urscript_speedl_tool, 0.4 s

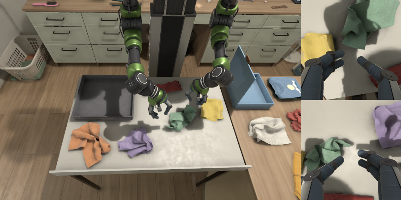R 78 751 417, 21 96 -20, -96 17 -21, 30, tips 0 -24 145, 12 23 147, -12 23 147. L 269 780 520, 3 100 -2, -94 3 35, 27, tips 0 22 145, 12 -22 146, -12 -22 146. Base. Camera 868, 3 83 55, 100 -3 0

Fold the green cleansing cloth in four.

speedl(in_tool([0.000, 0.000, 0.000, 0.00, 0.00, 0.00]), a=5) # right
rq_move(194) # right
set_thumb([0.000, 0.000, 0.000]) # right
set_index([0.000, 0.000, 0.000]) # right
set_middle([0.000, 0.000, 0.000]) # right
speedl(in_tool([-0.023, 0.031, -0.011, 0.34, 0.11, 0.45]), a=5) # left
rq_move(212) # left
set_thumb([0.000, 0.002, 0.003]) # left
set_index([0.000, 0.001, 0.002]) # left
set_middle([0.000, 0.001, 0.002]) # left
set_base([0.000, 0.000, 0.000])
